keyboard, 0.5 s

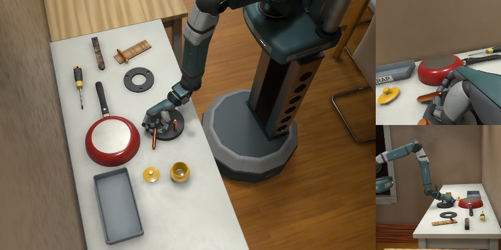R -100 1272 694, -8 64 -76, -99 2 12, 1, tips 17 35 106, 19 58 108, 6 43 67. Base. Camera 1293, 1 87 50, 100 -2 0

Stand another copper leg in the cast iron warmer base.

> a1 r22 w1 i1 q1 j1 x1 middle 0 1 -4
